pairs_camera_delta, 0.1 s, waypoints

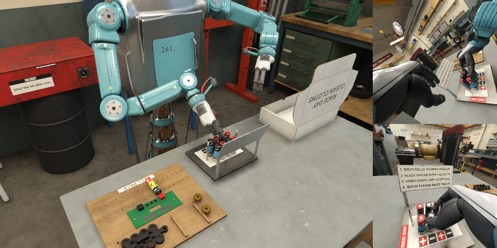R 130 33 1028, 58 67 45, 0 56 -83, 12, tips 15 28 124, 15 65 126, 7 45 63. L 267 -127 1044, -10 97 20, 23 -17 96, 30, tips 15 -24 124, 24 -69 125, 6 -69 125. Base. Camera 1557, 0 -83 -55

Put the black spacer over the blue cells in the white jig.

R: position x=-20 y=-6 z=-28 rotation rx=+0.2 ry=-2.5 rz=-9.8 grip=+1 thumb thumb_x=+0 thumb_y=-1 thumb_z=+0 index index_x=+0 index_y=+1 index_z=+0 middle middle_x=+0 middle_y=-1 middle_z=+5 | L: position x=+0 y=-1 z=-1 rotation rx=-0.4 ry=-0.5 rz=-0.1 grip=-1 thumb thumb_x=+0 thumb_y=+0 thumb_z=-1 index index_x=+0 index_y=+0 index_z=+0 middle middle_x=+0 middle_y=+1 middle_z=+0 | base forward=+0 left=+0 turn_left=+0.0
